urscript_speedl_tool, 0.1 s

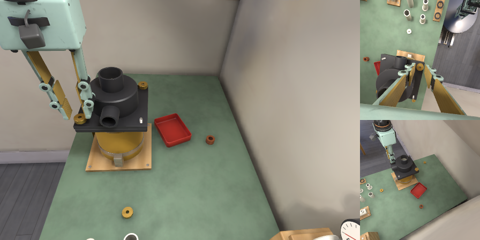R -214 337 362, 2 100 3, -99 3 -16, 35. Camera 581, 7 70 71, 100 -9 0

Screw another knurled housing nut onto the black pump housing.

speedl(in_tool([0.005, -0.001, 0.000, -0.01, -0.01, -1.54]), a=5)
rq_move(205)
